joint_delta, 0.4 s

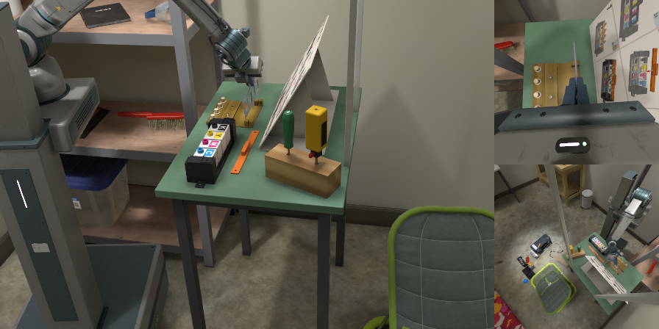R joints 92 50 4 92 57 42 -124, 203 -598 128, 60 -16 -78, -19 -98 5, 2. Torso joints 591. Base. Camera -1382 -698 856, 84 7 -54, 4 -100 -6

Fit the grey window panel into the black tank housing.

R574417475575467575464498 B500500500
